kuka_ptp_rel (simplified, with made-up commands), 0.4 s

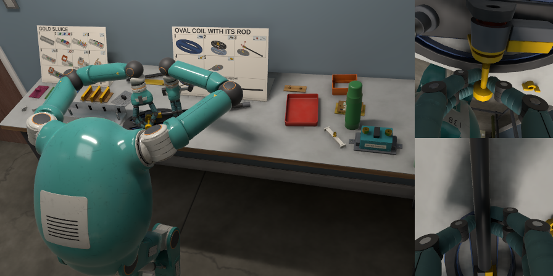R joints 106 61 -62 113 93 -95 -127, 470 -123 40, -3 2 -100, -92 -39 1, 12, tips 0 -16 144, 12 13 146, -12 13 146. L joints 111 40 -63 107 -72 91 26, 367 -27 56, -33 -14 -93, 40 -92 -1, 9, tips 0 11 146, 12 -9 146, -12 -20 146. Torso joints 330. Base. Camera -790 -856 1234, 65 32 -69, 29 -94 -16

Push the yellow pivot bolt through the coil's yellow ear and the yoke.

R: PTP_REL {A1 0.03, A2 0.01, A3 0.03, A4 0.01, A5 0.05, A6 -0.04, A7 0.01}
R: GRIP(0.5)
L: PTP_REL {A1 -0.08, A2 0.24, A3 0.06, A4 -0.80, A5 0.03, A6 0.34, A7 -1.00}
L: GRIP(0.0)
